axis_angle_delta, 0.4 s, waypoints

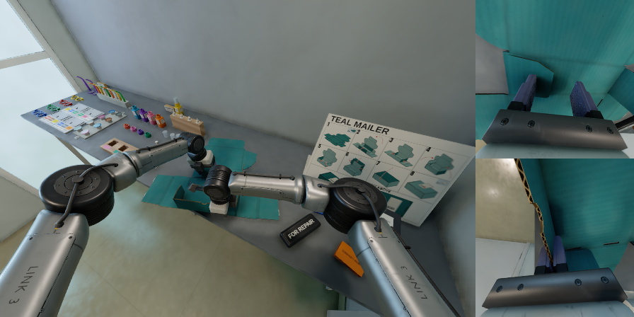R 497 52 804, 0 0 -100, 99 -14 0, 2. L 691 133 791, 5 -21 -98, -13 -97 20, 60. Head 0 47. Camera 240 0 1350, 68 0 -73, 0 -100 0

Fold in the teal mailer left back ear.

right position: 0.0 0.0 0.0; rotation: 0.38 0.35 0.86 0.3; gripper: 0.0
left position: -0.1 -0.2 -1.0; rotation: -0.95 -0.20 0.24 0.2
head: 0.2 0.0
